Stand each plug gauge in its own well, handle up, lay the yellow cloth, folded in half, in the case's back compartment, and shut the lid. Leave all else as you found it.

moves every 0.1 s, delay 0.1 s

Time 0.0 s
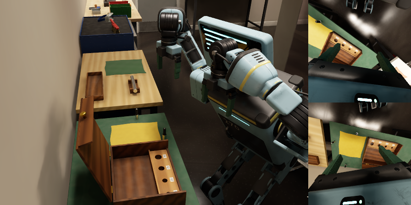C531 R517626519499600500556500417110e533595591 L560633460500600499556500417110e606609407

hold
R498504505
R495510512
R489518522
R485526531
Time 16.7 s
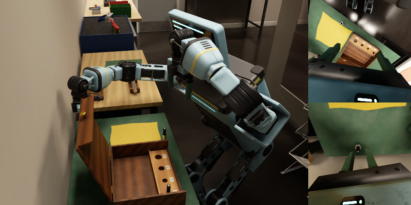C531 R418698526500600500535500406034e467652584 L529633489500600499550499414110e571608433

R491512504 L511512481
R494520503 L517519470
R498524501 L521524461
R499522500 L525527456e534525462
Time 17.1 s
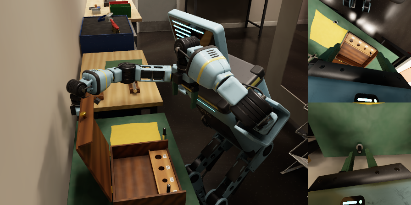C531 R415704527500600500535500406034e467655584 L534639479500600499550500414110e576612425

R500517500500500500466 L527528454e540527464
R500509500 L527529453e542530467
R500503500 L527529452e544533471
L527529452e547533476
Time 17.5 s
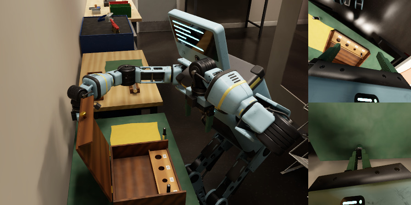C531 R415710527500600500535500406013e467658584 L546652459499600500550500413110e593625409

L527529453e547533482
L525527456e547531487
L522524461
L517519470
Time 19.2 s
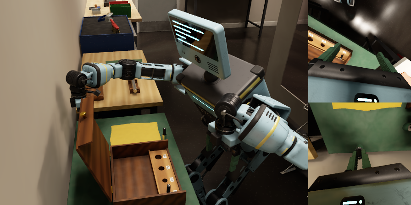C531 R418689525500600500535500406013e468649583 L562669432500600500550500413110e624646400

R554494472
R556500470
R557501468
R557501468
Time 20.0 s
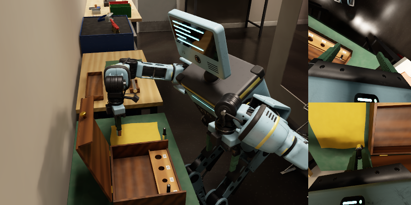C531 R465685499500600500535500406013e470645575 L562669432500600500550500413110e624646400

R552500462500500500500
R551499461
R550500460
R549501459
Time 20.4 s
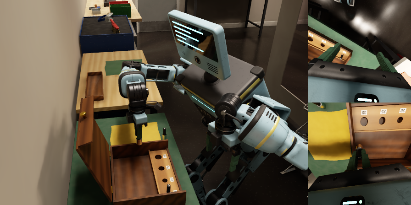C531 R488685482500600500535500406013e476642557 L562669432500600500550500413110e624646400

R546504462500500500500
R533515473
R519526484
R507527493
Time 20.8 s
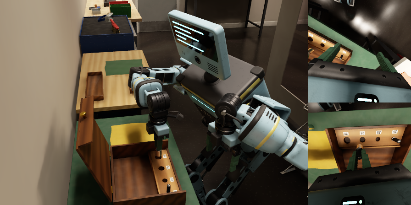C531 R508688467500600501535501406013e486643540 L562669432500600500550500413110e624646400

R502521498
R500513501
R499506501
hold
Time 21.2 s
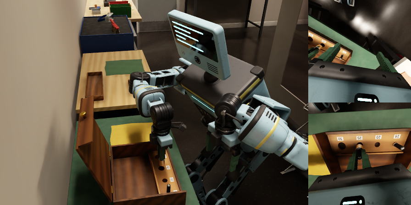C531 R509697465500600500535500406013e486648538 L562669432500600500550500413110e624646400

R500500500
hold
hold
R500505499
R501511499
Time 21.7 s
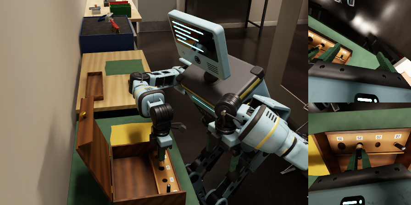C531 R509698465500600500535500406013e486648538 L562669432500600500550500413110e624646400

R501511499
R500508500
R500508500
R500510500e499501502
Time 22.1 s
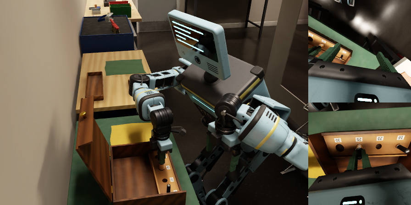C531 R510702465500600500535500406013e486650538 L562669432500600500550500413110e624646400

R500512500
R500512500
R500508500
hold
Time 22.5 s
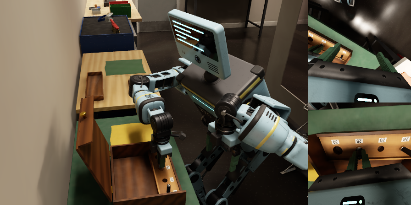C531 R510708465500600500535500406013e486652538 L562669432500600500550500413110e624646400

hold
R500500500500500500515
hold
hold
hold
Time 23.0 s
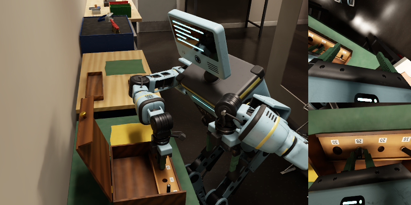C531 R509708465500600500535500406028e485652538 L562669432500600500550500413110e624646400

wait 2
R500489500
R500477500
R499465501500501499500
R495460505499503498500
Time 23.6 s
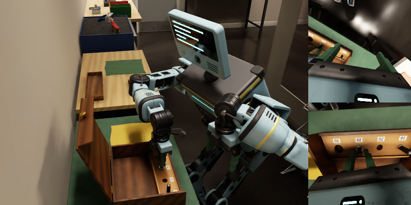C531 R509703465500600500535500406028e486650538 L562669432500600500550500413110e624646400

R483469515496510493500
R470484526494518487506
R461495533493524483500
R458499534492525482500
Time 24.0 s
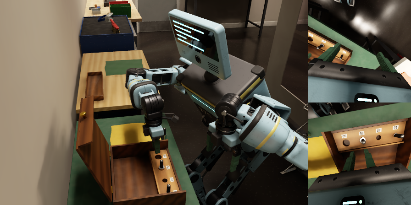C531 R502690471510599494520492402032e479647549 L562669432500600500550500413110e624646400

R458501534492526482500
R458500534492526482500e483518562
R457500535492525482500e489518561
R456499534492525482500 L500500500
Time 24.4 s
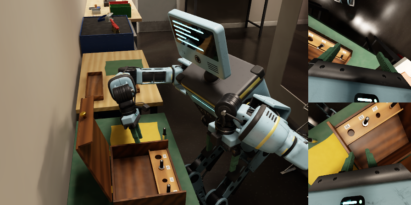C531 R484690486530592474477480405034e468656576 L562669432500600500550500413110e624646400

R456500534492526482500
R455499531492526483500
R454503522492525483500
R454507509492524483500
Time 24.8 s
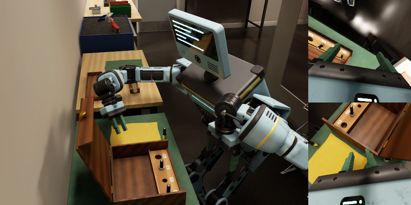C531 R464690501538577449437481424034e467664600 L562669432500600500550500413110e624646400

R458511491493522484500
R464514476494519487500
R470516468495516490500
R475515468496513492500e498509474
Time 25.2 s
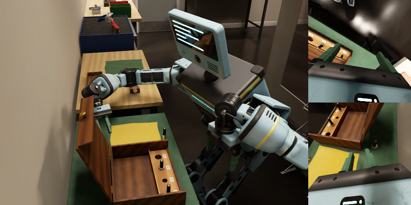C531 R446694498534562429413493451034e468672602 L562669432500600500550500413110e624646400

R482511475497509494500e499505479
R489507483498506496500
R495504490
R498502495499502500500
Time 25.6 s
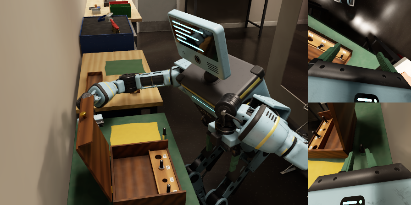C531 R437699488529555422406500465034e467675592 L562669432500600500550500413110e624646400

hold
hold
hold
R502503494504499502500
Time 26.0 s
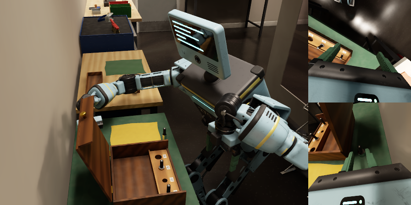C531 R437700487528554421406500466034e467675592 L562669432500600500550500413110e624646400

R503506489508498503500
R505510485510497503500
R506512484509498503500
R505513485506499502500
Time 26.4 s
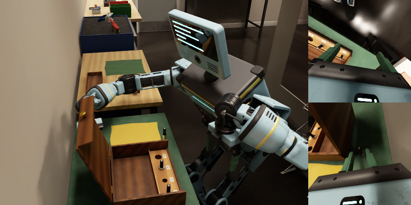C531 R438702483528563427407500464034e467673585 L562669432500600500550500413110e624646400

R504511488
R503507493
hold
hold
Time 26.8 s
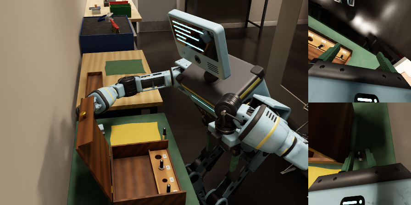C531 R440707478528567431407500463034e468673579 L562669432500600500550500413110e624646400

R500499500500500501466
hold
R500500500500500500500
hold
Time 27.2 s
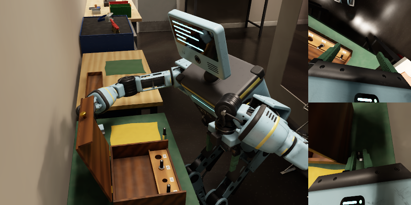C531 R440707477527567431407500463014e468673580 L562669432500600500550500413110e624646400

hold
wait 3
R497494509
R496487520
R497479534500502500500
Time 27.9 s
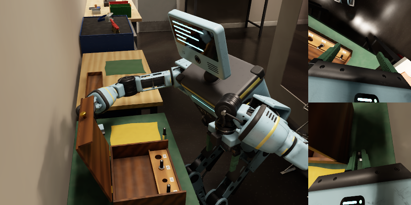C531 R439706479527567431407500463013e468672581 L562669432500600500550500413110e624646400

R504475542500503500500
R520472538500503500500
R538472528500504500500
R550473517500504500500e507484542
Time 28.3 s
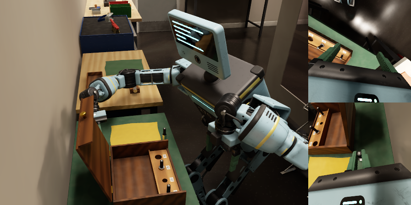C531 R442696495524567430406500467013e467669599 L562669432500600500550500413110e624646400

R556475510500504499500
R558477504500504499500
R558479500500504499500
R558483492500504500500
